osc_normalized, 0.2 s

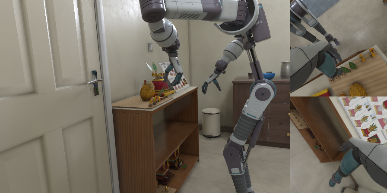R 320 -545 794, -6 -27 -96, 93 34 -16, 119, tips 21 -14 152, 30 130 154, 6 130 154. L 449 187 964, 57 2 -82, 82 1 57, 26, tips 21 -35 153, 34 -81 155, 9 -81 154. Base. Camera -133 1552 1119, 48 -86 -16, -87 -48 -6

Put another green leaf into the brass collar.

[0.000, 0.000, 0.000, 0.000, 0.000, 0.000, -1.00, 0.000, 0.000, 0.000, 0.000, 0.000, 0.000, 0.000, 0.000, 0.000, 0.088, -0.004, -0.123, -0.013, 0.004, 0.001, 0.56, 0.000, 0.000, 0.000, 0.000, 0.000, 0.000, 0.000, 0.000, 0.000, 0.000, 0.000, 0.000]
